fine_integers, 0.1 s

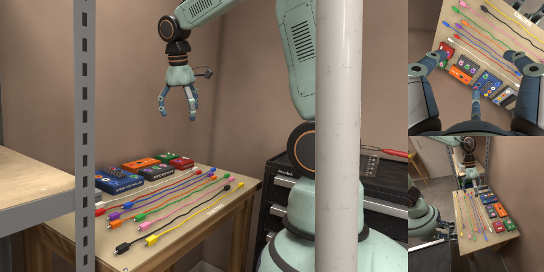R 420 -110 265, 0 -27 -96, -1 96 -27, 112, tips 0 -66 146, 55 32 146, -55 32 146. Base. Camera -112 595 356, 53 -83 -19, -83 -55 8
41955,-11025,26475,140,-31078,4201,11222,0,-6570,14634,5482,3169,14642,-5480,3168,14643,0,0,0

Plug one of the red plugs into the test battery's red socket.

43499,-15724,24567,111,-30568,7364,9437,0,-5970,14634,4382,2569,14642,-4380,2568,14643,7,-6,-1
